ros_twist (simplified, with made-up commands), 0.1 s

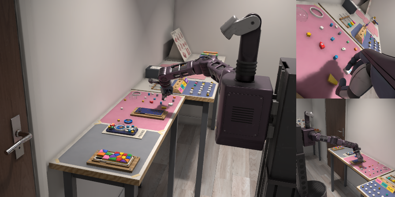R 454 -615 879, 0 0 -100, 5 -100 0, 12, tips 15 22 90, 14 56 91, 5 37 63, -8 34 56, -18 33 50. Base. Camera 90 1055 1500, 25 -91 -34, -96 -27 3

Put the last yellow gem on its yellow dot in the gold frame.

twist: {linear: {x: -0.004, y: -0.003, z: -0.088}, angular: {x: 0.00, y: 0.00, z: 0.00}}
gripper: {position: 0.012}
thumb: {thumb_x: 0.000, thumb_y: 0.000, thumb_z: 0.000}
index: {index_x: 0.000, index_y: 0.000, index_z: 0.000}
middle: {middle_x: 0.000, middle_y: 0.000, middle_z: 0.000}
ring: {ring_x: 0.000, ring_y: 0.000, ring_z: 0.000}
little: {little_x: 0.000, little_y: 0.000, little_z: 0.000}
cmd_vel: {linear: {x: 0.000, y: 0.000}, angular: {z: 0.00}}
